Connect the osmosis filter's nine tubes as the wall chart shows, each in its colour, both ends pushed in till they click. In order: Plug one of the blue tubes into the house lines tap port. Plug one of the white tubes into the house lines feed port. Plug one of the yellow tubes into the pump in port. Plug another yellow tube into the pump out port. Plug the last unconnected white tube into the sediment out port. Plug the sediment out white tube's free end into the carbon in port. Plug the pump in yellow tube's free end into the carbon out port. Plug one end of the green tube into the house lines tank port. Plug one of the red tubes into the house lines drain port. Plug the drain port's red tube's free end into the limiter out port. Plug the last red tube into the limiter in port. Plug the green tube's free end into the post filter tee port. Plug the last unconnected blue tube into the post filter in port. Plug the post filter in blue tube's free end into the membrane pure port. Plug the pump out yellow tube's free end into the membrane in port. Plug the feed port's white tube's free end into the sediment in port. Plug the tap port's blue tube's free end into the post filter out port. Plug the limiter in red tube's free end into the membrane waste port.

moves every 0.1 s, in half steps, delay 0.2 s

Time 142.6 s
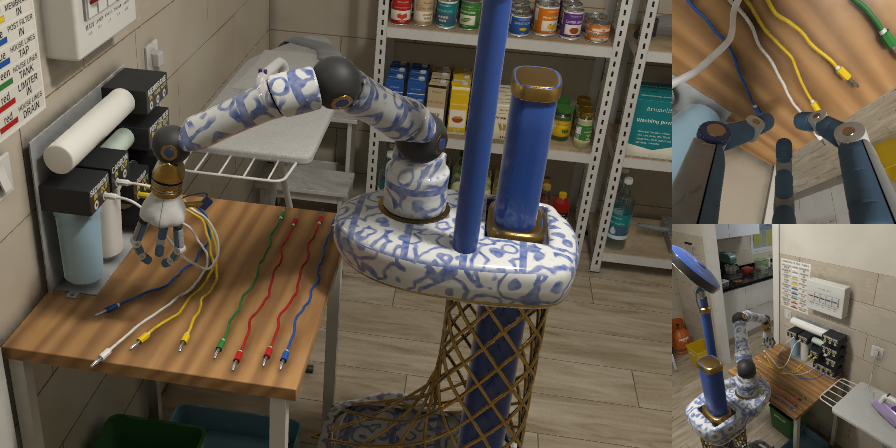C528 R419728627488599502503503400024t500480647i517510647m483510646e502633635

R498564460497494486500
R499546476498498492500
R499528490
R499512497497500501500
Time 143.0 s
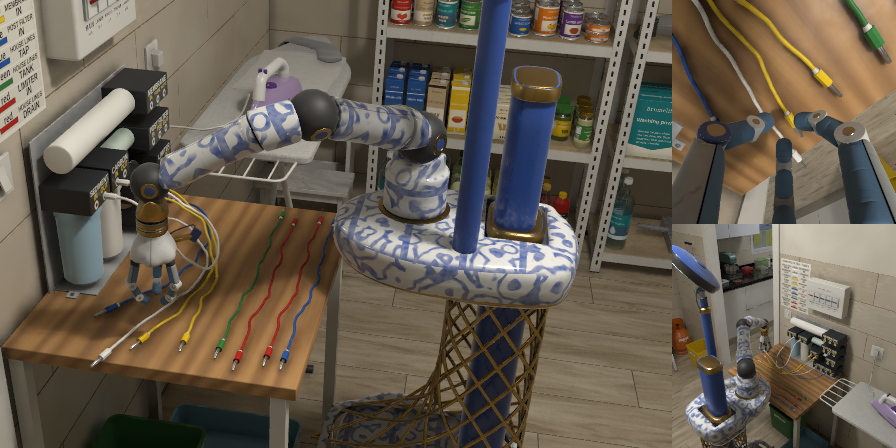C528 R420742618500600502507502400024t500480647i517510647m483510646e494647633

hold
hold
hold
R496510499500498500500
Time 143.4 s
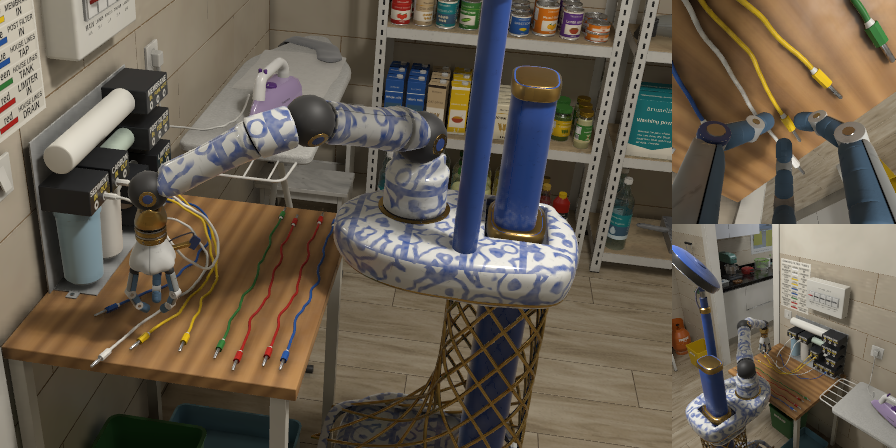C528 R420743618500600501507501400024t500480647i517510647m483510646e493648634

R490522501
R484534502
R482540502e483542501
R484540502
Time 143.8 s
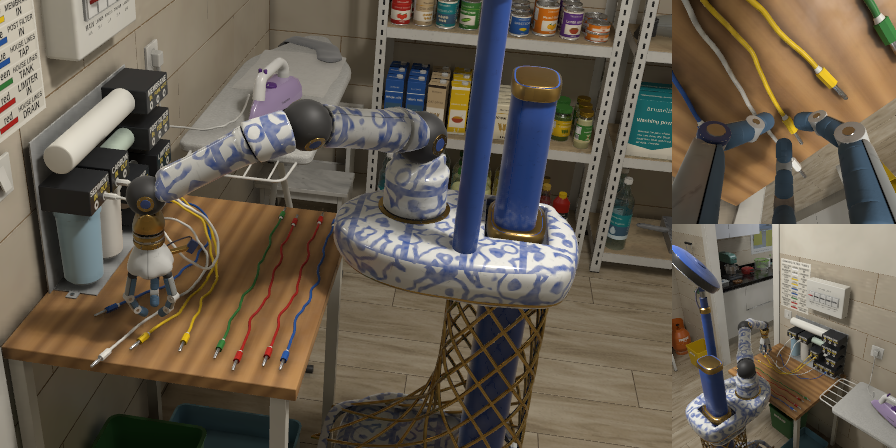C528 R418748618500600501508501400024t500480647i517510647m483510646e491652634

R490532501
R497526501
R500522500
R500516500
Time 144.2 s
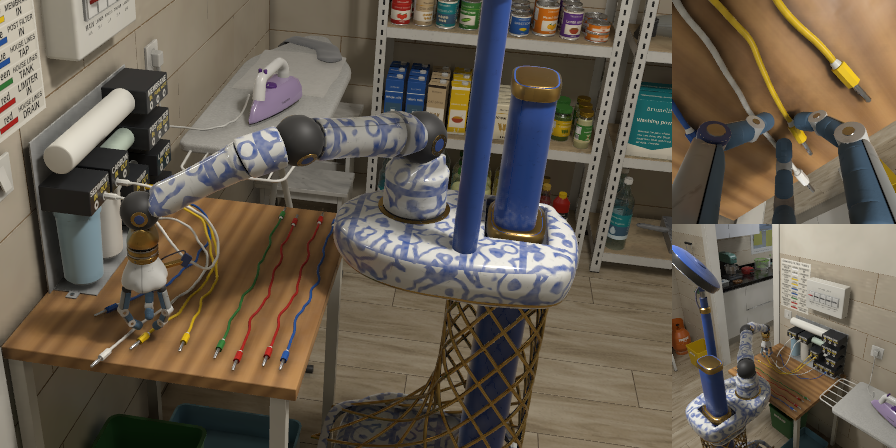C528 R415756618500600501508501400024t500480647i517510647m483510646e488659635

R500512500t500503500i497499500m502499500
R500512500t500505500i495497500m504498500
R500510500t500505500
Rt500502499i497498498m502499499
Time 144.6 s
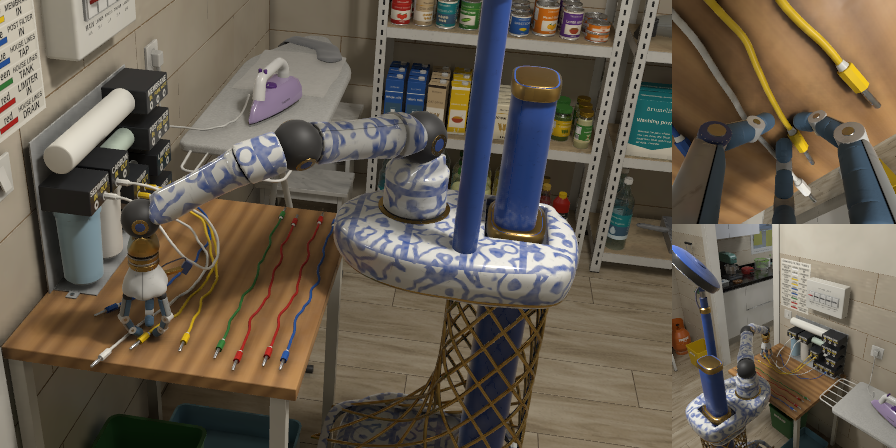C528 R415759618500600500508500400020t500482647i516509647m484509646e487661635

R501504503t500507497i491495495m509495496
Rt500513494i483490490m516491491
Rt500519490i477487485m523487485
Ri478486485
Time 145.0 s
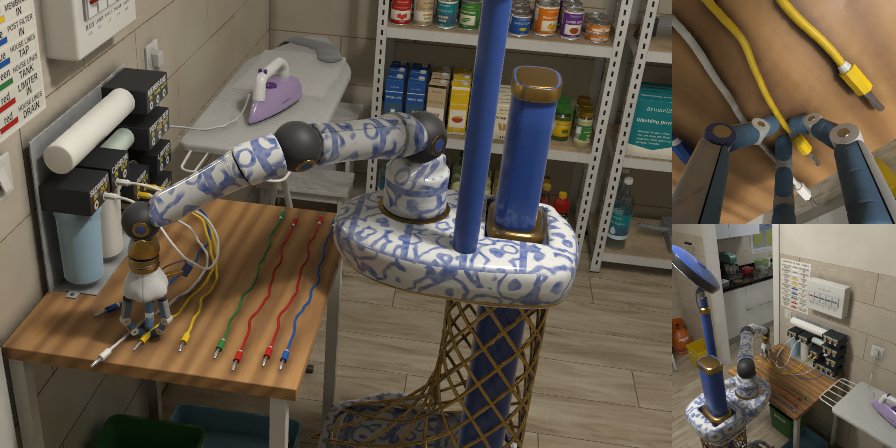C528 R415760618500600500508500400007t500488645i510507645m491504644e487661635

hold
Rt500515491
R500496500i479487485
R500486500
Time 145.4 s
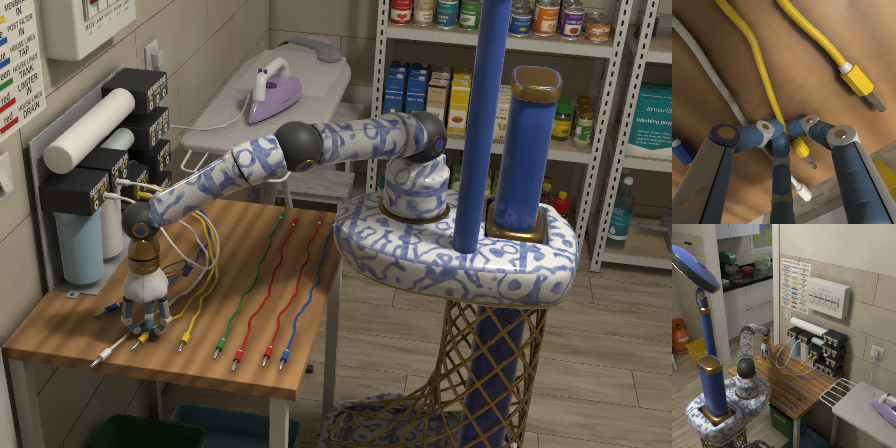C528 R415760618500600500508500400003t500491644i509506644m491501643e487661635

R500472500
R500456500m519493487
R500446500
R502452501t500512493i482488488m517494490
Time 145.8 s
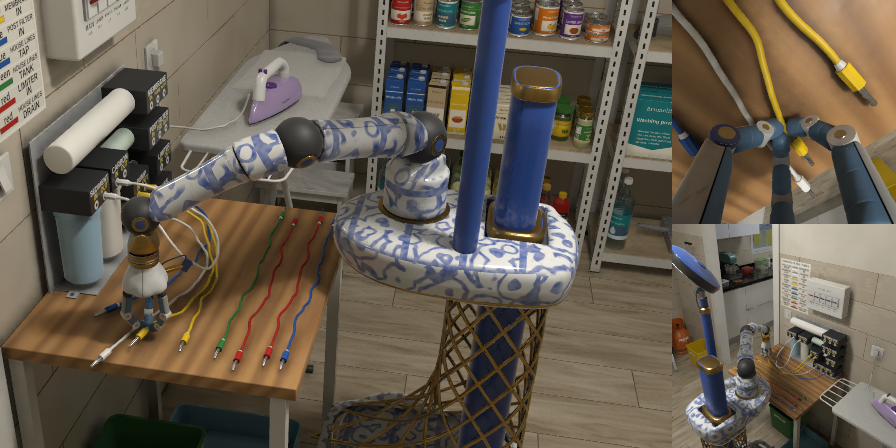C528 R415754618500600500508500400003t500491644i509506644m491501643e488657635

R502464501t500509495i486491491m513496493
R500480500t500507497i488492494m510498496
R500494500498500499500t500504498i491494495m507500497
Rt500505498
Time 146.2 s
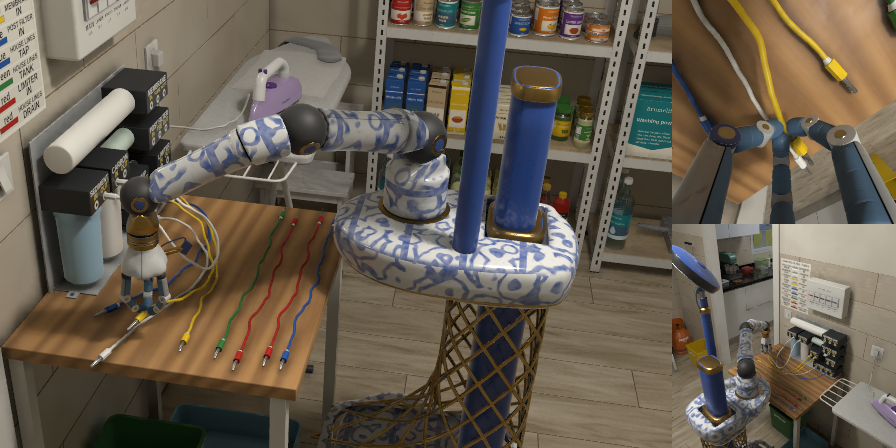C528 R415746618500600500508500400004t500491644i509506645m491501643e490652635

Rm507500497
Rt500506497
R502500501i490493495
R510498507500502500500
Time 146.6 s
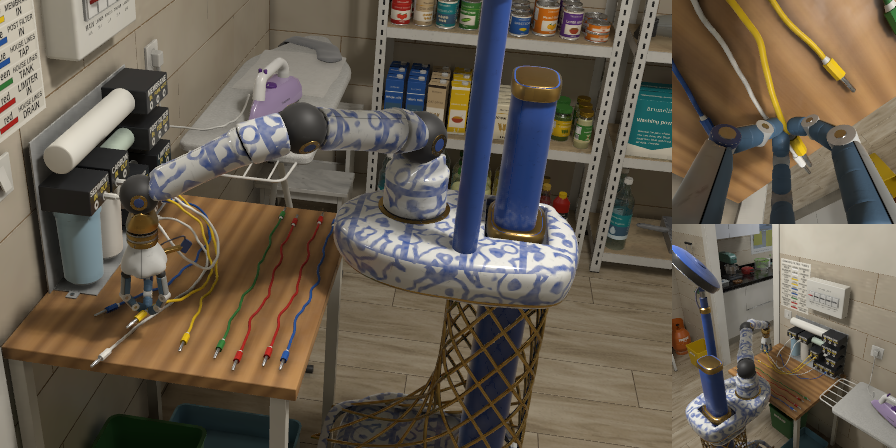C528 R415746618500600500508500400004t500490645i510507645m492501643e489652636

R520494513500504500500
R538490525500510500500i489493494m507500497e532460485
R554486538500516500500
R564482548500520500500t500507496i488492493m508499496
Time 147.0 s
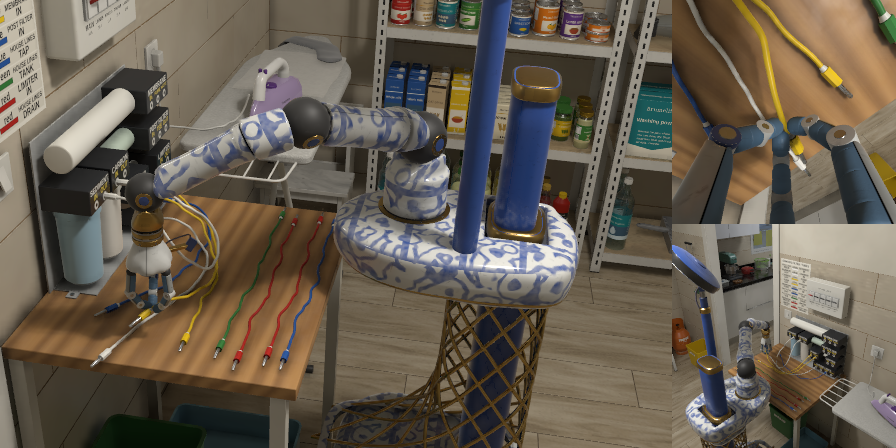C528 R420745621500600499504499400004t500490645i510507646m492501643e493647634

R571478556500522500500t500509495i485491491m511498494
R570472561500524500500t500511494i483489489m513496493
R565468565501524498500t500513493i481488487m515495491
R560462569501526498500t500515492i479487485m517494489e541442518
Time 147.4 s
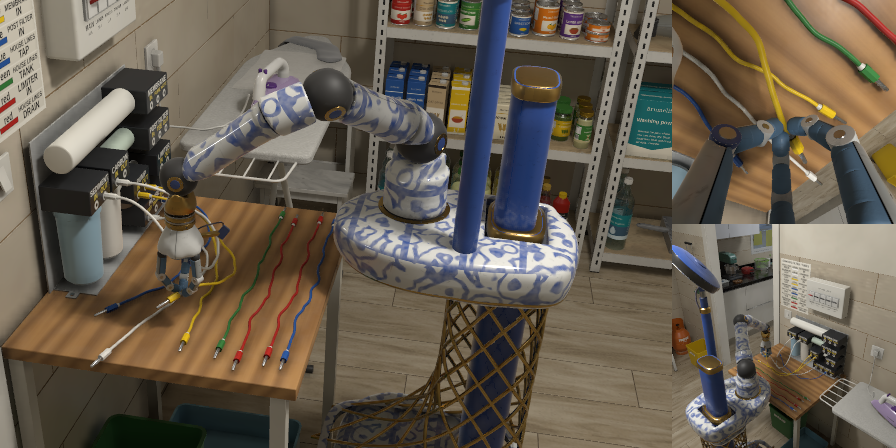C528 R434740633498600499487498401003t500491645i509506646m492500643e503631635

R552456570501528498500t500516490i477486483m520493486e540446519
R542448574501530498500e536450529
R532444574501532498500e532454531
R520440575500532500500e528460530
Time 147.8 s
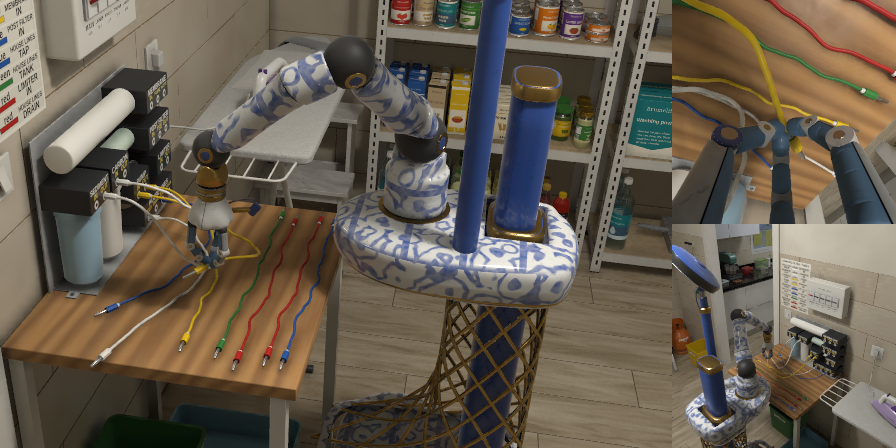C528 R446730649497600499467498406001t500492644i509506645m492500643e512618641

R509438573500532500500e521468530
R496438572501532498500e511478527
R483436573501534498500e502486523
R471440569500534500500e488496518
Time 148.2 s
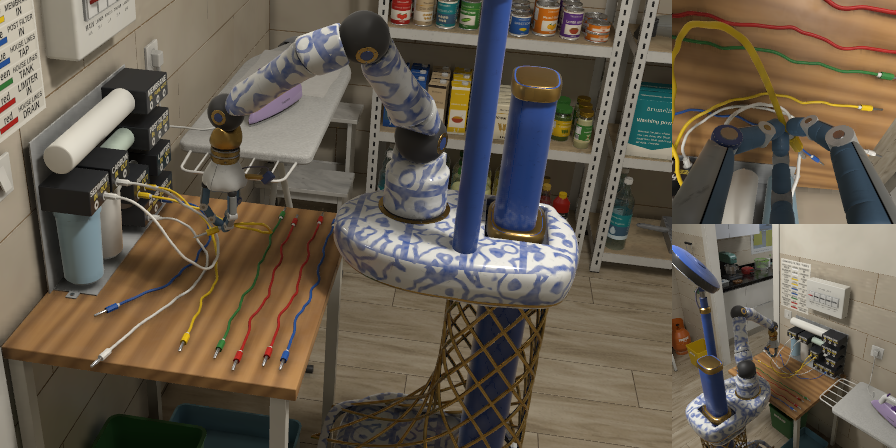C528 R448716665497600499445497417001t500492644i509506645m493500643e517610648

R460446564500534500500
R449456559500536500500
R437466554502536501500i477486483
R427482545502534501500
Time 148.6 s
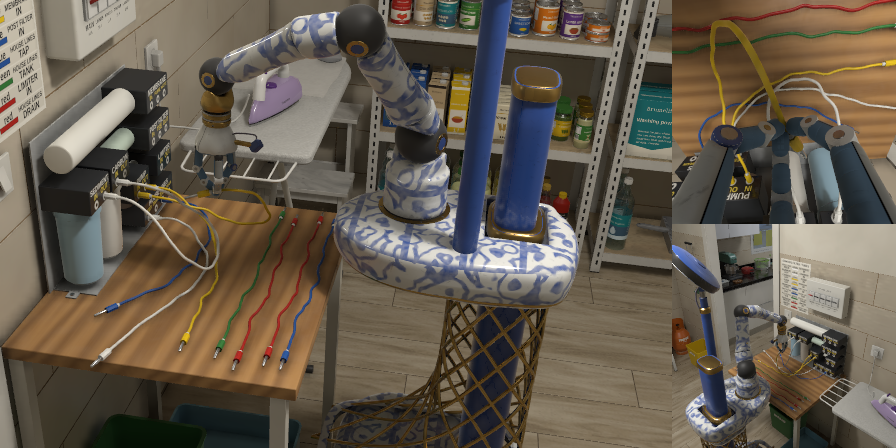C528 R439704680496600500424497435001t500492644i509506645m493500643e512610652

R424496536501532503500e432548508
R424508528501528503500e434552509
R428514522501522503500e440550515
R440518515499514504500e453542517
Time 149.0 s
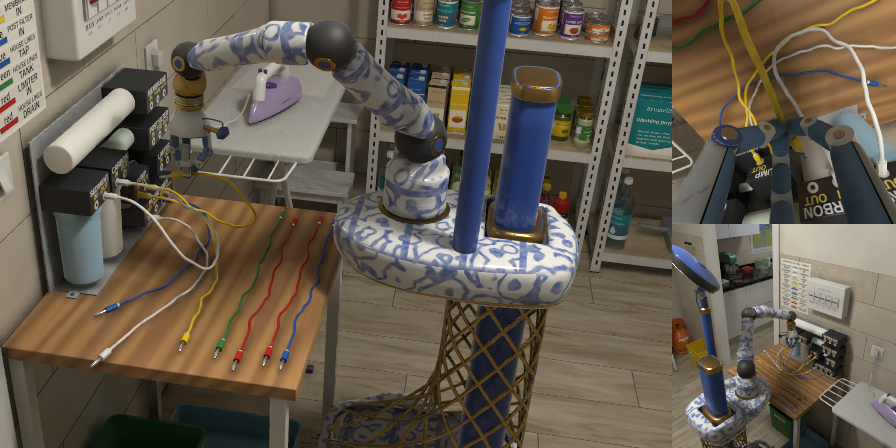C528 R421704689496600501410497457001t500492644i509506645m493500643e497621654

R456516509498506503500e467532514
R473512504499502502500e479520510
R482508502t500513493i479487486m517494490
Rt500507496i486492492m510498495
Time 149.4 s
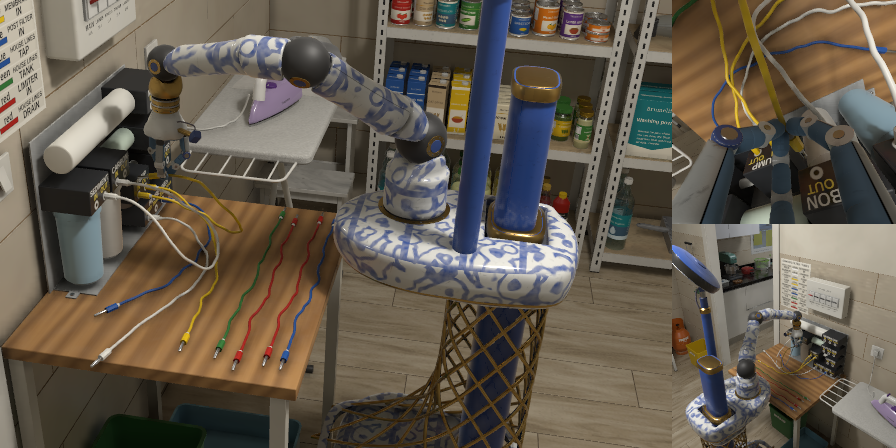C528 R413707691496600501408497462001t500492644i509506645m493500643e489628657

Rt500505498i489493494m507500497
hold
Rt500506497m508500497
hold
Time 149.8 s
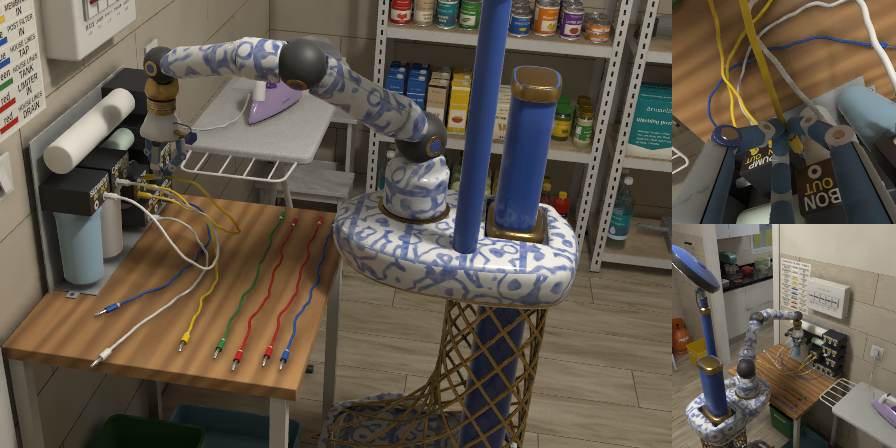C528 R412707691495600501408496462003t500491645i510506646m492500643e488629658

hold
hold
hold
hold
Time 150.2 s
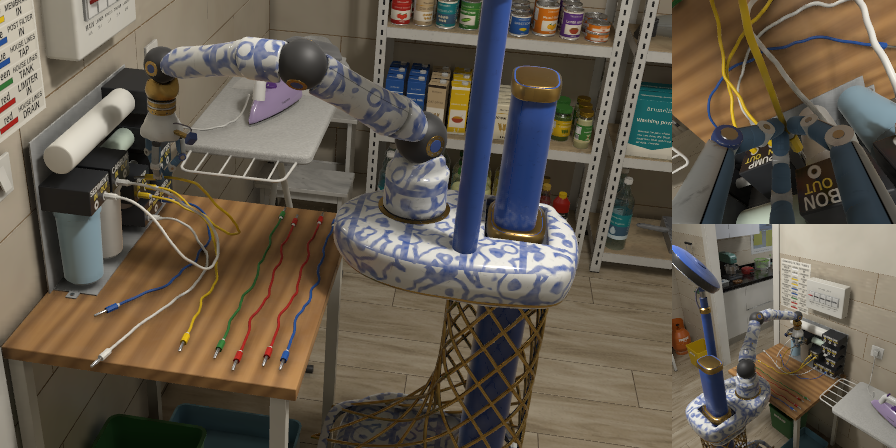C528 R412707691495600501408496462003t500491645i510506646m493500644e488629658

hold
hold
hold
hold
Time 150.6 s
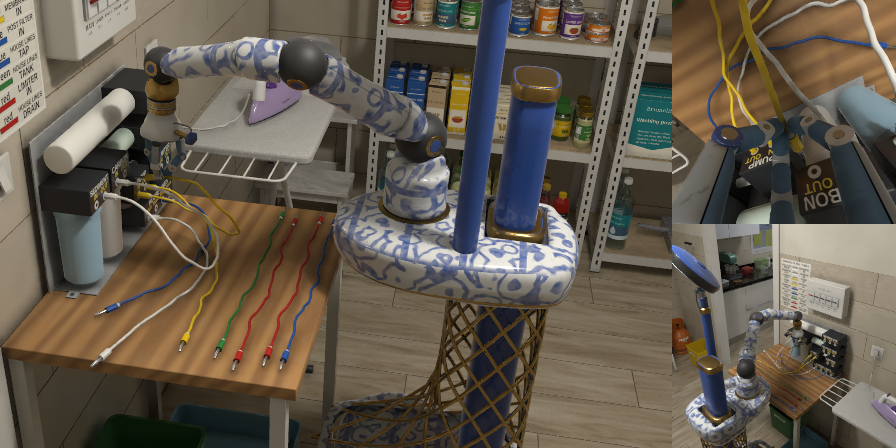C528 R412707691495600501408496462003t500491645i510506646m493500644e488629658

R497500501502498508500
R493502503504494515500t500508496i485491492m510498495
R491502503506492521500i485491491m511498495
R487504501506490523500t500509495m511498494
R486502503505492518500t500511494i483490489m513497493
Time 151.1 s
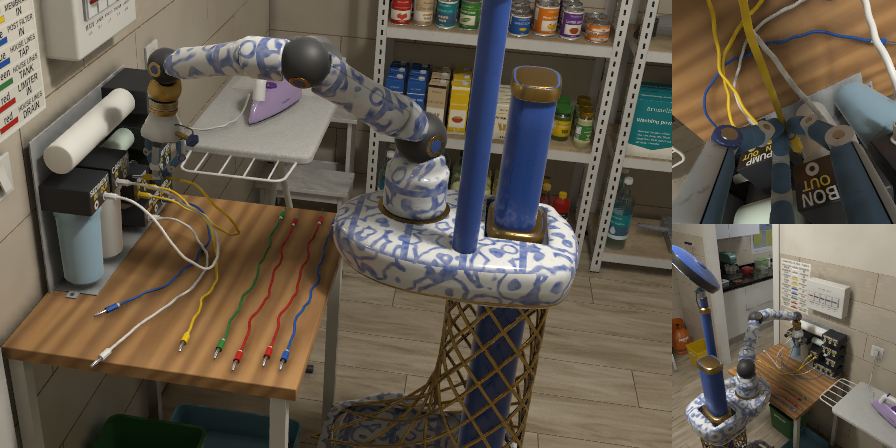C528 R410707691487599503410490459003t500491645i510506647m493500644e492626656

R486500503502496508500t500513493i480488487m516495491
R481500504t500509495i484491490m511498494
R481500504t500509495
R483500503m511498494
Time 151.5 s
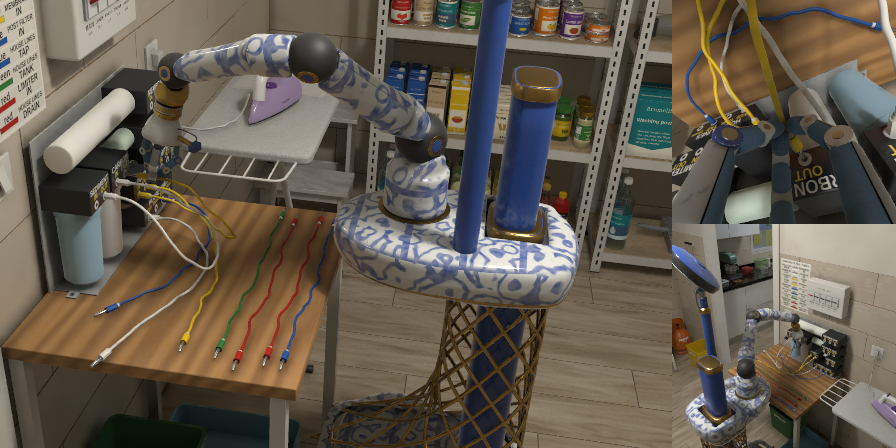C528 R406708692477597504413481454002t500492645i510506647m493500644e492625656

R486498503
R489498502t500505497i489494493m506500497
Rt500497500i498499498m498505501
R497500501t500492501i504503500m492508503
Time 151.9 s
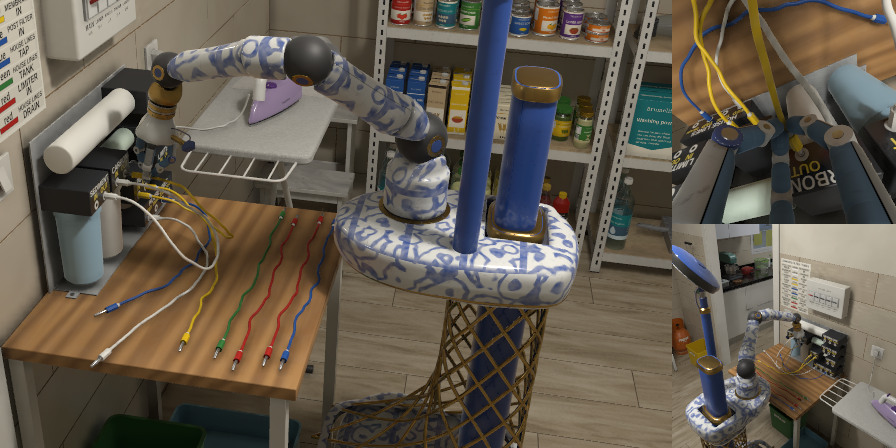C528 R403708692477597504413481454002t500491645i510506647m493499643e490627657

Rt500492501i505503500m491509504
Rt500493501i504504500m491510504
Rt500497500i503502500m492510504
Ri501501500m495509502
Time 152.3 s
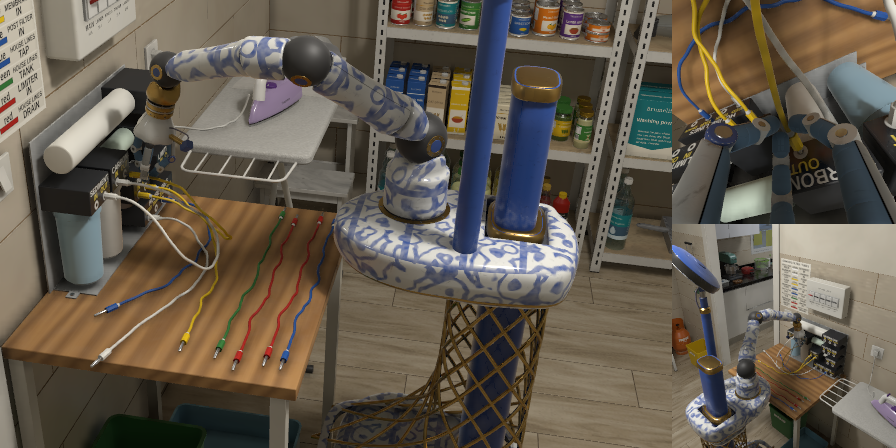C528 R403708693477597504413481454014t500484646i514508647m488503644e490627657

Rt500501500
Rm499505501
R501500498501502503500m501503501
R505502496501504517500
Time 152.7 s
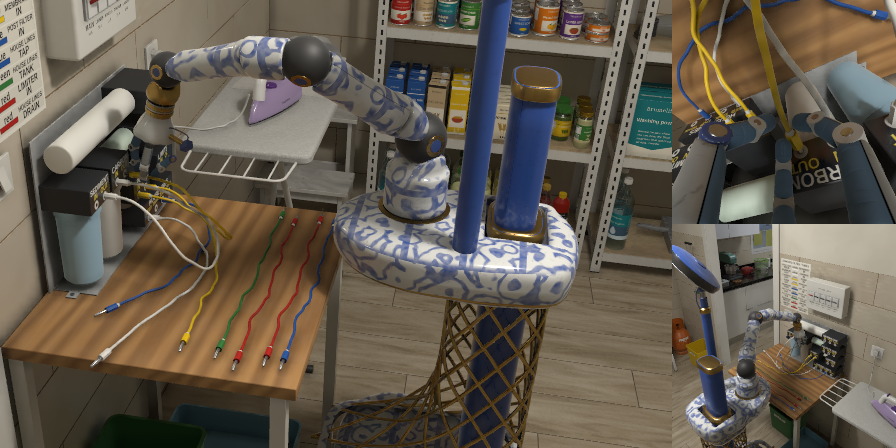C528 R403708692477597504413481454022t500482646i516509647m481511647e490627657

R512502496502506530500m503502500e544464477
R517502497503508535500m504501499e552458479
R515504496502508537500t500502500i498498500m504499498e552454494
R515504496502508537500t500503499i496497498m508495496
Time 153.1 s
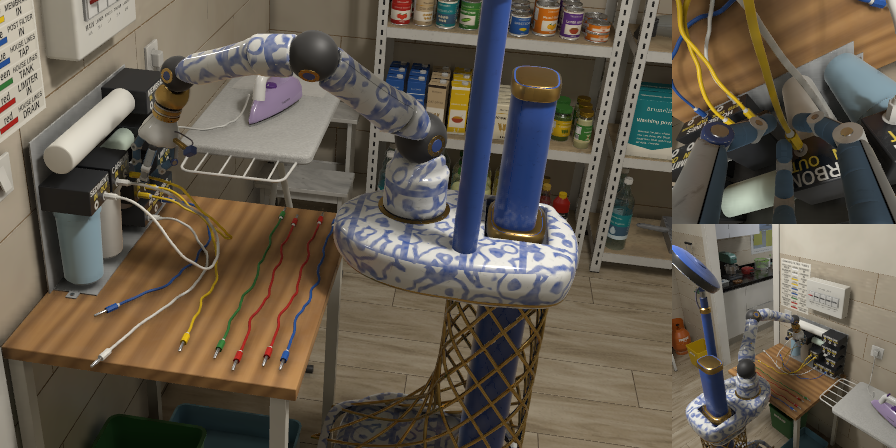C528 R404708692462592506415468457023t500483646i516509647m481513648e498620654

R515502496503508535500t500505498i492496497m511493495
R513502499503506521500t500505497i493496496m511493495
Rt500505498i493496497m509495496
Rt500505498i494496496m506496497
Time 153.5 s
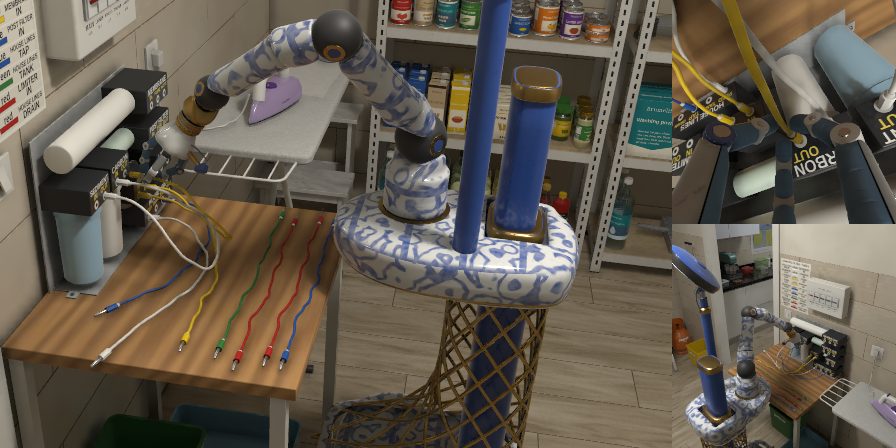C528 R406708691440579510424447462011t500487645i511506645m488507645e506611659

Rt500505498i493495496m505497497
Rt500506498i492495496m507496497
Rt500507497i491494495m508496496
R494498501t500507497i490493494m509495495
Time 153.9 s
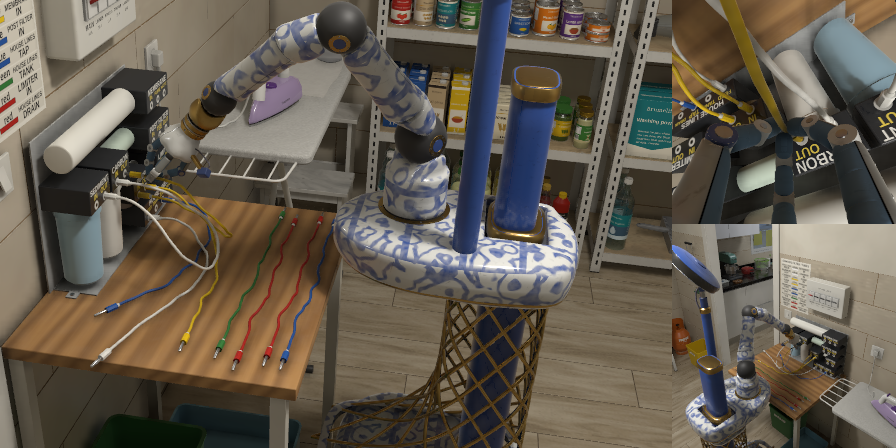C528 R406708691439579511425447462005t500489644i509506644m492505643e506611659

R489496502t500509496i488492493m510494494
R483496503t500509495i487492492m511494493
R478498504t500510495i486492492m512494493
R475498505t500511495i485492491m513494492
